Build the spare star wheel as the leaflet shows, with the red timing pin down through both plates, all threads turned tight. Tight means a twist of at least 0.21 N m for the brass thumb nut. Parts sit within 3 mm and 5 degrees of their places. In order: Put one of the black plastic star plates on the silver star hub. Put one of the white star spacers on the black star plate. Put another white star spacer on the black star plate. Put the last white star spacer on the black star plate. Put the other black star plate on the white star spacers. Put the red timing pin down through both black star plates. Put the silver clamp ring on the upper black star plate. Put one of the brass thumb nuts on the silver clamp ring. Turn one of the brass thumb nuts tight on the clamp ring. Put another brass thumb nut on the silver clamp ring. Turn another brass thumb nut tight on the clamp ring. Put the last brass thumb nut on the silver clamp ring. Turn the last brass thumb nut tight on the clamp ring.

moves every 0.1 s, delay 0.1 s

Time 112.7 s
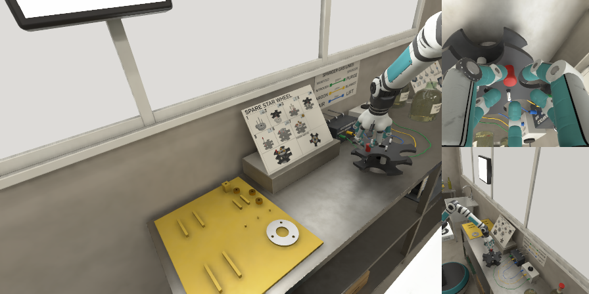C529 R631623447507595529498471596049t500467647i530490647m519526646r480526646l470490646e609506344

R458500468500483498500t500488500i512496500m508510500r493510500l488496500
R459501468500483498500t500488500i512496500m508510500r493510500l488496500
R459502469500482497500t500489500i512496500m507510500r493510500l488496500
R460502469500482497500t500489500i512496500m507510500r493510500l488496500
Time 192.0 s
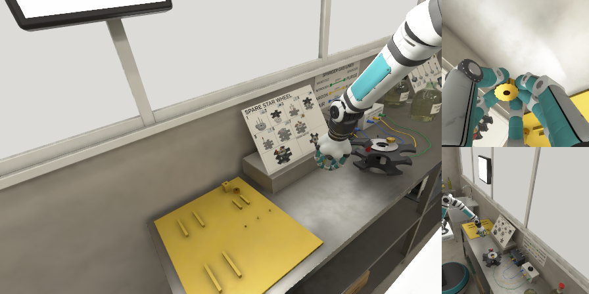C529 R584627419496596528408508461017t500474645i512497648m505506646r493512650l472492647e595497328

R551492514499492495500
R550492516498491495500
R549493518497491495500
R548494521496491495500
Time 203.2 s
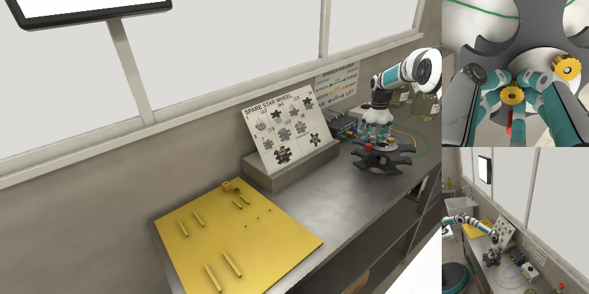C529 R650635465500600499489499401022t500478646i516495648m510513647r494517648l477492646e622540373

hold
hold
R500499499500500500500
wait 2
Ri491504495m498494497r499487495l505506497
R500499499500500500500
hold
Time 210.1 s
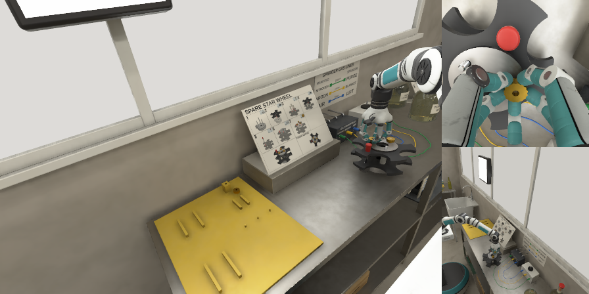C529 R649635465500600499530501596022t500481646i518492646m512516646r488515645l483494645e622540373

R498497502501553500500
R498497502501553499500i483507490m492487492r511488491l517506490
R498497502501553499500
R498497502501552500500i484506491
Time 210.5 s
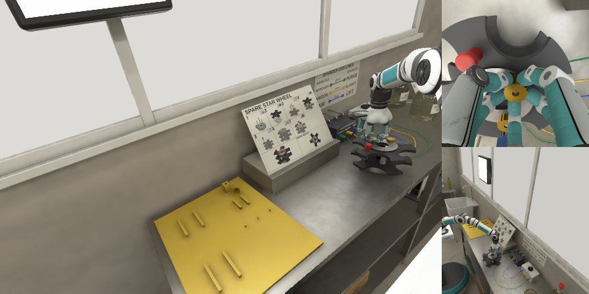C529 R649635465500600499589500546023t500481646i518493646m512516646r488515645l482494645e622541373

R498497502501552500500m493486492l517505490
R498497502501553500500
R499497502501553499500
R499497502501553499500
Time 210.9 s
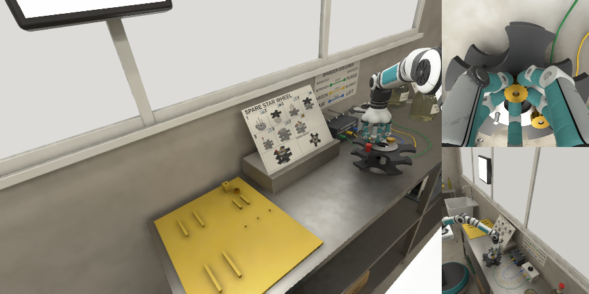C529 R649635465500600499592500461023t500482645i518493646m512516646r488515646l482494645e622541373

R499497502501553500500t500511494i485505492m493486492r511488492
R499497501501553500500i485504492
R500497501501553499500r510488492l516503491
R500497501501553499500
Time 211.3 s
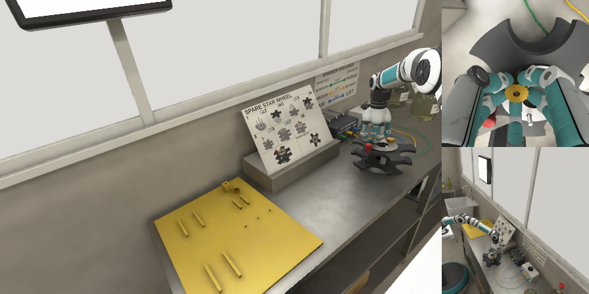C529 R649635465500600499546499411023t500482645i518493646m513516646r489516646l483495645e622540373

R500497501501549500500m492487492r509488492l515503491
R500497501501531500500
R500497500501512500500
Rt500510495r508488493l514502492
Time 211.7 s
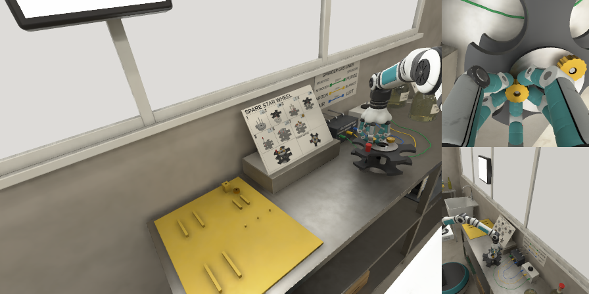C529 R649635466500600499490499400023t500482645i519493646m514516646r489516646l483495645e622540373

hold
R500497500500499500500t500507496i488504494m494490494r506490494l511501494
R500497500500498500500t500503498i496501498m498496498r502497498l504501498
R500497500501497500500t500499500i501500500m500501500r500501500l499500500
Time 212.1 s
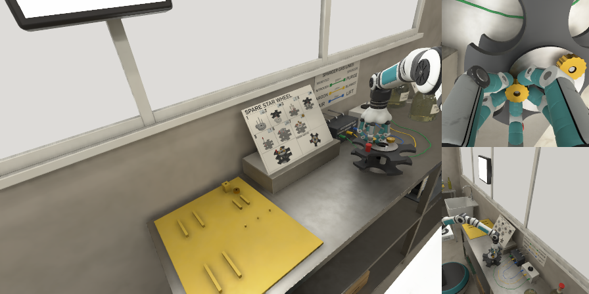C529 R649635466500600499491499400024t500482645i519493646m514517646r489517646l483495645e622541373

R500497500501495500500
R500497500501491500500t500499500m501500500r500501500
R500498500500478500500t500499500i500499500m501500500l499500500
R500498499500465500500t500497500i503498500m502501500r499502500l497499500
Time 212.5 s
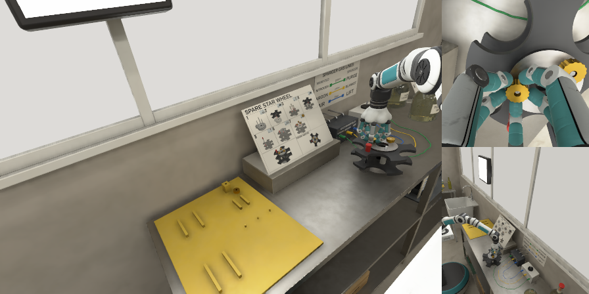C529 R649634466500600500502500400028t500481646i520493647m514519647r487519646l481495645e622540373

R500499499500456500500t500496500i504498500m503502499r498503499l495498500
R500498498501450500500m503502499l497499500
R500499498500448500500m501501500r499502499
R500498498500447500500t500498500r500501500l499500500
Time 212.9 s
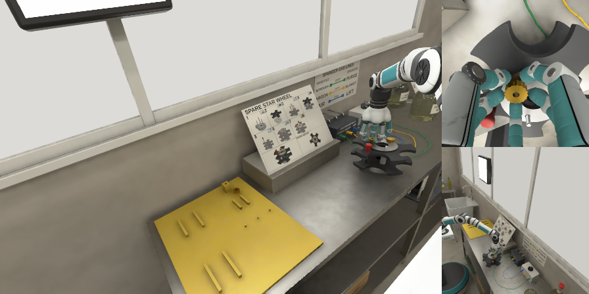C529 R649634466500600500565500424035t500477646i524491647m517521646r485521646l478493645e622540373

R499499499500447500500t500498501i501501500r500500501l498499501
R499499499500448500500t500498501m499500500r500500501
R500499498500448500500
R500499498500447501500t500499500i501500500m499501500r499500500l498499500
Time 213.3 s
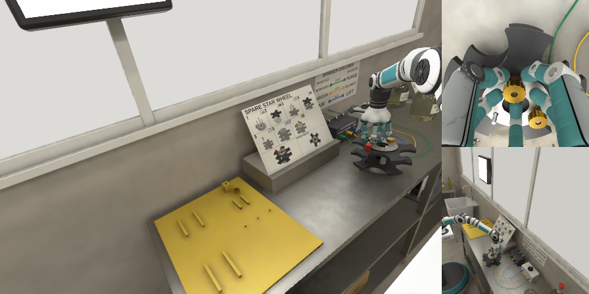C529 R649634466500600500600500492037t500475646i525491647m517521647r485522646l476493646e622540373

R500498498500447501500t500499500
R500498499500447500500l499499500
R500498499500447500500t500499500
R499499499500448500500
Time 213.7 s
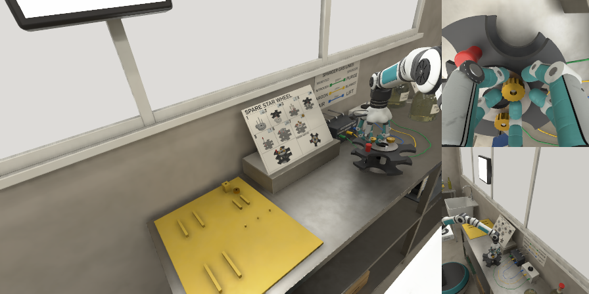C529 R649634466500600499569500573038t500474646i525491647m516522647r484522646l475492646e622540373

R500499498500448500500
R500499498500447500500
R500499499500447500500
R500499499500448500500
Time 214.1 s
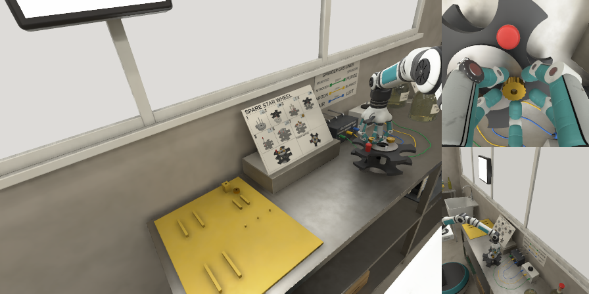C529 R649634466500600499507500600038t500473646i526491647m516522647r484522646l475492646e622540373

R500498498500448501500
R500498498500447501500
R500499499501447500500
R499499499501447500500
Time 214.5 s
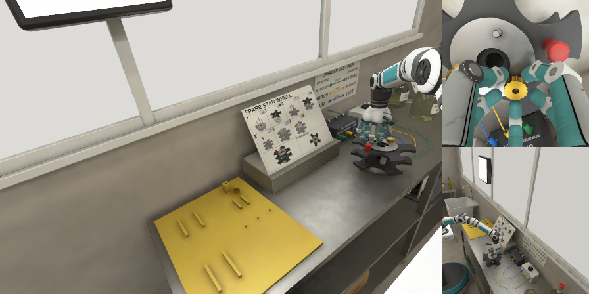C529 R649634466500600500434500575038t500473646i526491647m516522647r484522646l475492646e622540373

R499498498500448500500
R500498498500448500500
R500499499500447500500
R500499499500447500500
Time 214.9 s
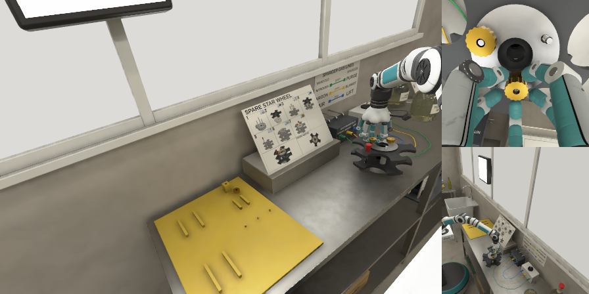C529 R649634466500600500400500507038t500473646i526491647m516522647r484522646l475492646e622540373

R500499498500447500500
R500499498501448500500
R500498499501448500500
R500498499500451500500
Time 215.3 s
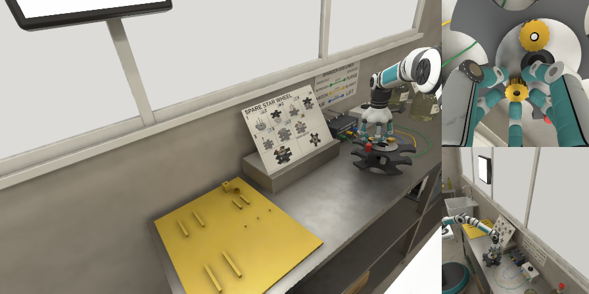C529 R649634466500600500425500434038t500473646i526491647m516522647r484522646l475492646e622540373

R499499498500469500500
R499499498500489500500
hold
hold
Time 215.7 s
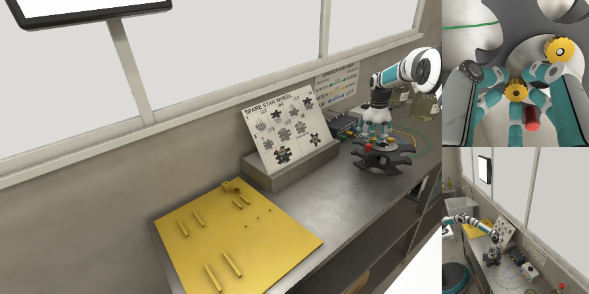C529 R649634466500600499454500411038t500473646i526491647m516522647r484522646l475492646e622540373

R500499499500502500500t500501500i498501500m499498500r501499500
R500499499500503500500t500505500i495502500m497496500r502496500l504501500
R500499499501505500500
R500499498501509500500t500505500i495502500m497496500r503496500
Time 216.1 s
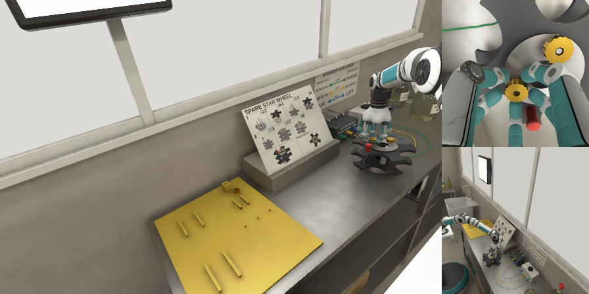C529 R649634466500600499452500412033t500476646i523492647m514520647r485520647l476492646e622540373

R500498498500521500500t500503500r503497500l504502500
R499498499500534500500t500506497i490503495m493491495r506492496l509503496
R499499499500544500500t500515491i478507486m486481485r513481486l521507487
R499499499500550500500t500516489i476508483m484479482r514479483l523507484
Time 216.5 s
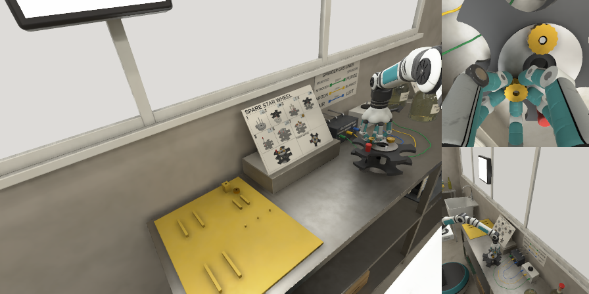C529 R649634465500600500422500437025t500481646i519493646m513516647r488517646l481494645e622540373

R500498500500552500500t500512493i480507487m486483487r512483487l518506489
R500497500500553500500t500517489i474510481m482477481r516478482l524509483
R500497500500553500500t500522485i468512474m479472474r519473475l530511476
R500497500501553499500t500524484i466512472m477471472r520471473l532511474
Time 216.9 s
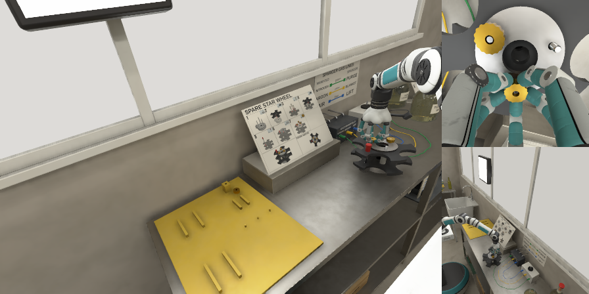C529 R649635465500600499400500510022t500482644i518493645m512515645r489516645l482494644e622540373

R500496500501553499500i466513471m477471471
R499496500500553500500t500524483i465513470m476470470r520470472l533510473
R500496500500552500500t500525483l533511473
R500496500501552499500
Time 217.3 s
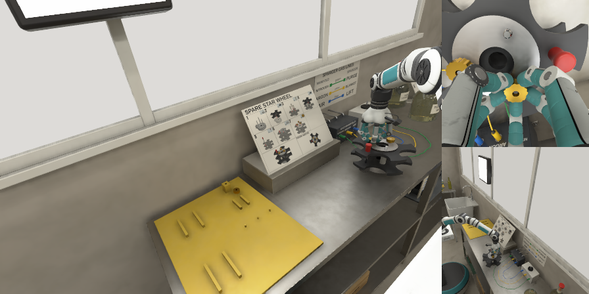C529 R649635465500600499444501583021t500482644i517493645m512515645r490516644l483494644e622540373

R500496500501553499500
R500496501501553500500
R500496501500553500500
R500496501500553500500
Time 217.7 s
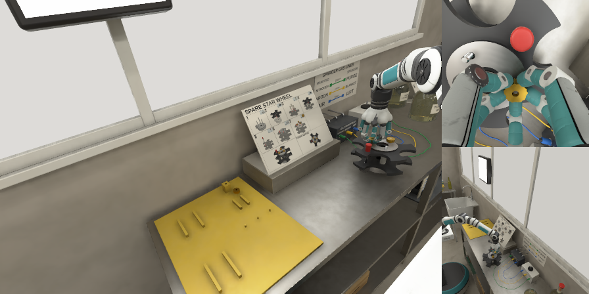C529 R649635465500600499510501599021t500482644i517493645m512514645r489515644l483494644e622540373

R500496501501553499500
R500496500501553499500m478471471r521472473
R500496500501552499500
R500496500500552500500
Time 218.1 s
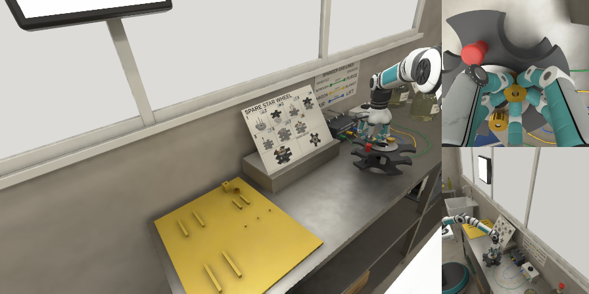C529 R649635465500600499578500563021t500482644i517493645m512515645r489515645l482494644e622540373

R500496500500553500500
R501496500501553500500
R501496500501553499500
R500496500500553499500
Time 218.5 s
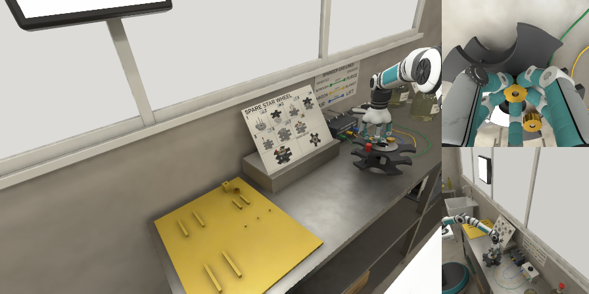C529 R649635465499600500599500489021t500482644i517493645m512515645r489515645l482494644e622540373

R500496500500553500500
R500496500501553500500
R501496500500552499500t500524484i466513472m478471472l532511474
R500496500500552499500
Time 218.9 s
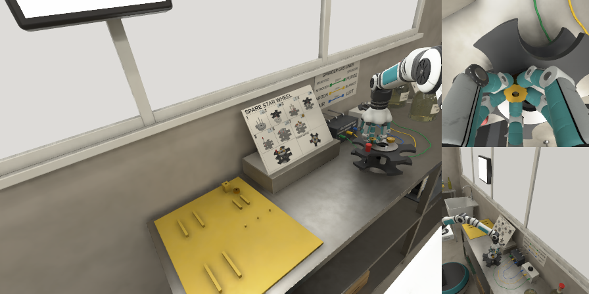C529 R649635465500600500562500422021t500482644i517494645m512515645r489516645l482494644e622540373

R500496500501553500500
R500495500501549500500
R500495500500531500500
Rt500523484i467512472m478472472r521472473l532510474
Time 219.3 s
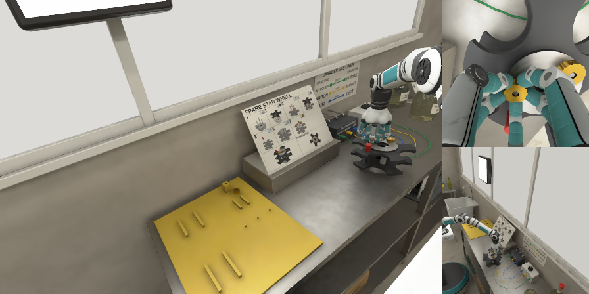C529 R649635465500600499495499400022t500482644i517494645m512515645r489516645l482494644e622540373

hold
R500495500501500500500
hold
Rt500518489i473510481m483477481r516478482l525508482
R500495500500498500500t500506497i490504495m494491495r506492495l509503495
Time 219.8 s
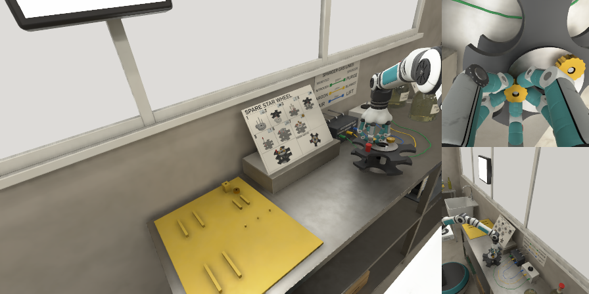C529 R649635465500600499490499401022t500482644i517494645m512515645r489516645l482494644e622540373

R500496500500496500500t500499500i500500501m500500501r500500501l500500501
R500496499501495500500i500499500m500500499r500500499l499500500
R500496499501491500500i500499499m500500499r500500499
R500498499500478500500t500499500i500499499m500499499l500500499
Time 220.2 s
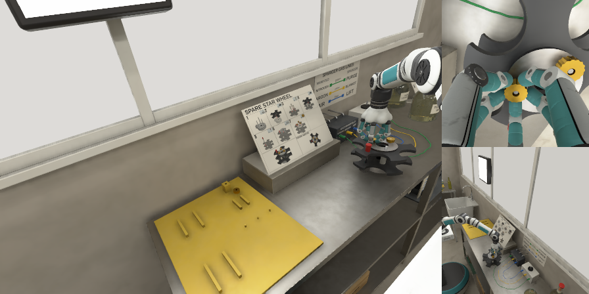C529 R649635466500600499494499400026t500480645i519494646m512517647r487518646l481493645e622540373

R500498499500465500500t500498500i502499499m501501499r500501499l499500499
R500499499501456500500t500497499
R500499499501450500500t500499499m502500499r501501499l499500499
R500499498500448500500l499500499
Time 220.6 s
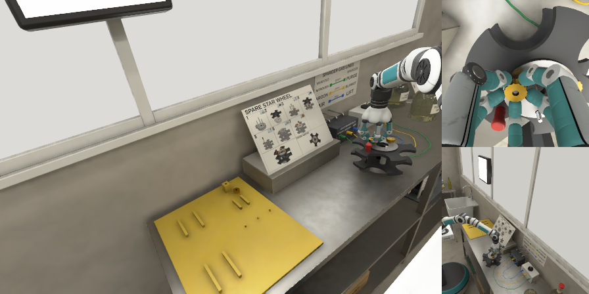C529 R649634466500600500548500412030t500478644i521493645m513519645r486519645l479493645e622540373

R500498498500447500500t500501500m501500500
R500499499500447500500
R500499499500448500500m499500500
R499499498500448500500l501501500
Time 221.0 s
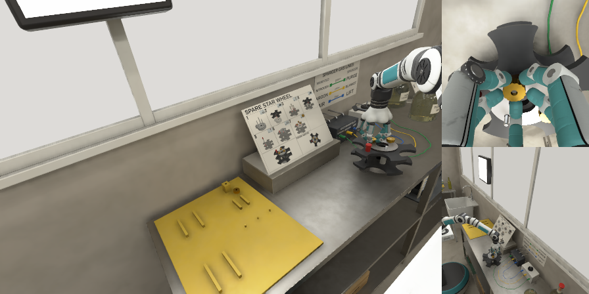C529 R649634466500600500593500463030t500478644i521493645m514518645r487519645l478492644e622540373

R499498498500447500500
R500498499500447500500
R500499499500447500500t500501500
R500499498500448500500
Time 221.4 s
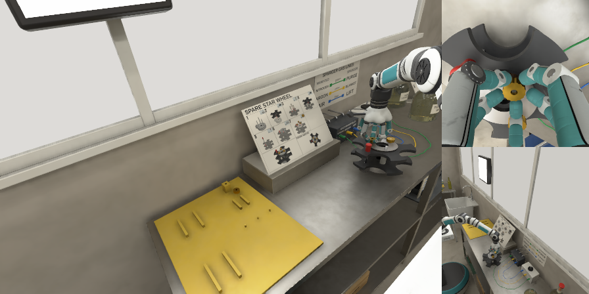C529 R649634466500600500592500540029t500478644i521493645m514518645r487519645l478492644e622540373

R500498498500448500500l501501500
R500498499500447500500l502501500
R500499499500447500500l501500500
R500499499500447500500
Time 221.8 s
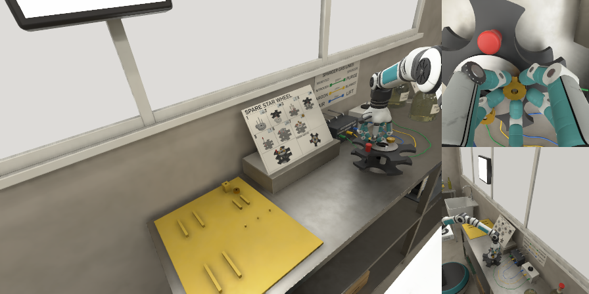C529 R649634466500600500536500593030t500478645i521493645m514518645r487519645l479493644e622540373

R500498499500448500500t500502499
R500499499500448500500
R500499499500447500500t500502499i499500500
R500499499500447500500
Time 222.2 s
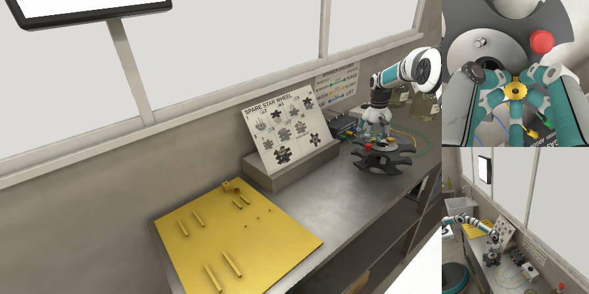C529 R649634466500600500451500587029t500478645i522493645m514518645r487519645l479493644e622540373

R499498499500447500500t500502499
R499498499500447500500
R500498499500448500500i498500499
R500499499500448500500
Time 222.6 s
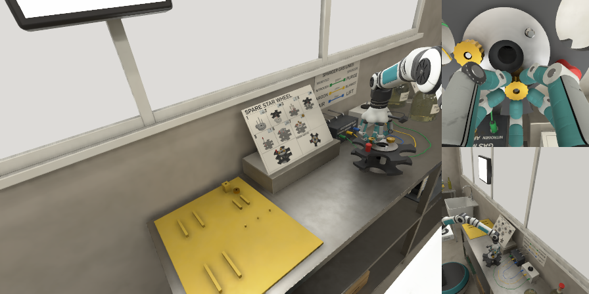C529 R649634466500600500407500536029t500479644i522492645m514519645r487519645l479493644e622540373

R500499499500447500500i498501499
R499499499500447500500
R499499498500448501500t500500501i498501499
R500499498500448501500i498500499m500498500
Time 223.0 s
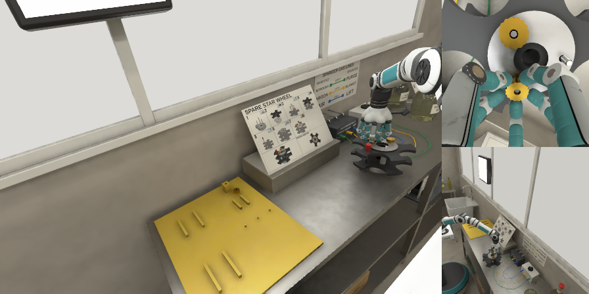C529 R649634466500600499409500459029t500480644i521493645m514519645r487519645l479493644e622540373

R500499499501451500500t500499500m500499500
R499499499501469500500
R499498499500489500500i500500501
R500498499500498500500i501500501
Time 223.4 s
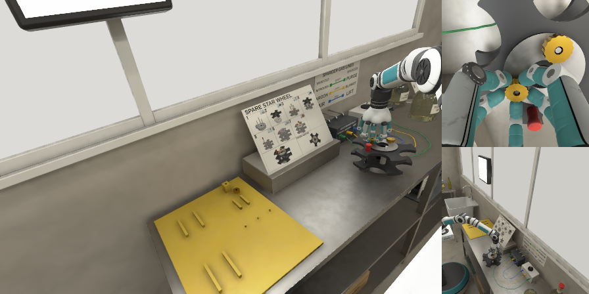C529 R649634466500600500452500412029t500479644i520493644m514519646r487519645l479493644e622540373

hold
hold
R500499498500502500500t500496503i501500501m501502501r498501502l497499502
R500499498500504500500t500499503i498501501r500499502l500500502
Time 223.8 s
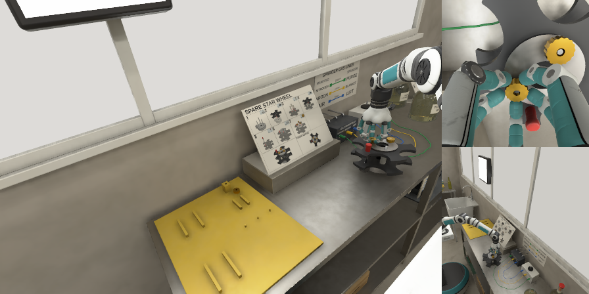C529 R649634466500600500454500411029t500479644i521493645m514519646r487519645l479493644e622540373

R500498499500505500500t500500502i498501501
R500498499500508500500t500504501r502497501l503501501
R499499498500521500500t500503498i496501498m497496498r502496498l504502498
R499499498500535500500t500512494i483506490m489484491r510485490l517506491
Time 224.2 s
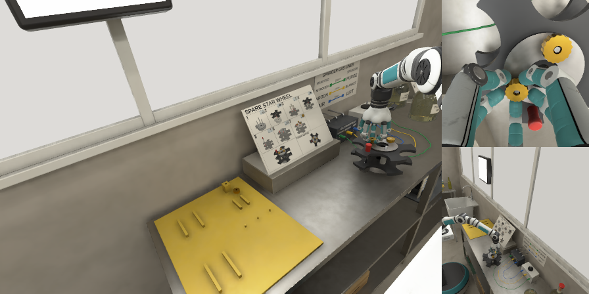C529 R649634466500600499444499417030t500479647i520493647m515520647r487519647l479493647e622540373

R499499499500544500500t500520487i472510480m481474481r517475480l527509481
R500498499500550499500t500519488i472510479r517476480l526509481
R500497499500552499500t500521486i469511476m481475478r518474477l529509478
R499497500501553500500t500521486i468511475m481474477r519473476l530510477
